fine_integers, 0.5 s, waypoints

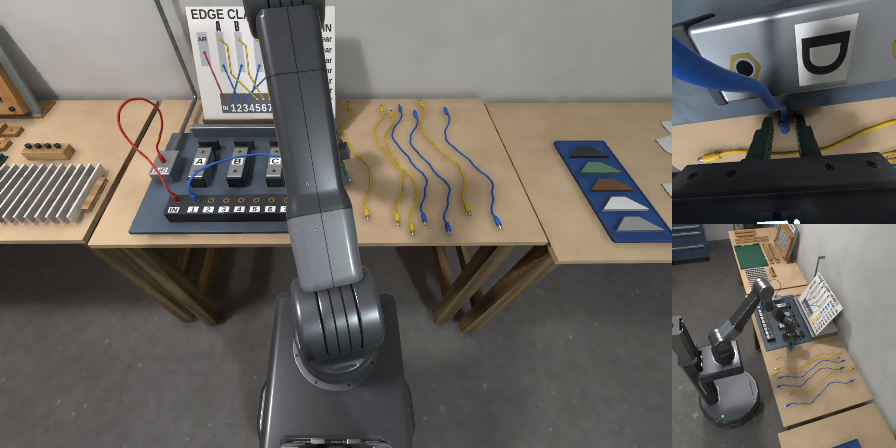R 546 -22 838, -2 -33 -95, 100 -6 0, 26. Base. Head 0 55. Camera -96 0 1514, 57 0 -82, 0 -100 0
54577,-2250,83757,21044,19837,-3512,2579,0,0,0,-12,9599

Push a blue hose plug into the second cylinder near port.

54585,-2277,83741,21048,19838,-3498,0,-3,13,0,-7,9596
